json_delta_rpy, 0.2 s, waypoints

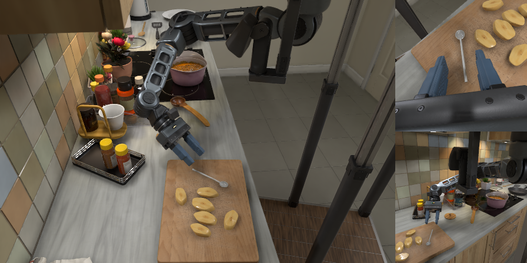R 583 319 988, -76 36 -54, 43 90 0, 45. Camera 460 970 1604, 14 -78 -62, -98 -17 0

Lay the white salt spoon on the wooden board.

{"arm": {"position": {"x": 5.2, "y": -3.3, "z": 20.0}, "rotation": {"roll": -0.5, "pitch": -1.1, "yaw": 0.1}, "grip": 0.63}}
